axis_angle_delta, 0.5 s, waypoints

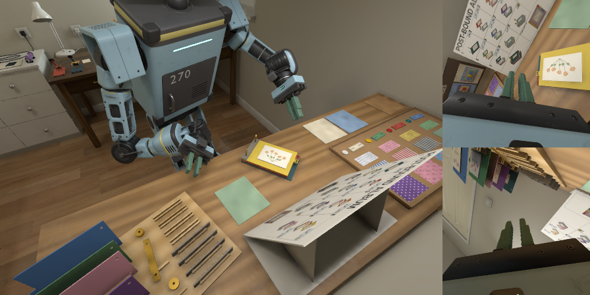R 433 -254 122, 72 -69 7, 59 55 -59, 16. L 531 127 184, 76 -37 -54, -62 -13 -78, 10. Base. Camera 803 -449 600, -55 47 -69, 67 74 -3

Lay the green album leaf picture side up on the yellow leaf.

right position: 3.8 -13.6 0.3; rotation: 0.56 -0.39 -0.73 41.9
left position: 0.0 0.0 -0.1; rotation: 0.07 1.00 0.02 0.1
base: 0.0 0.0 0.0
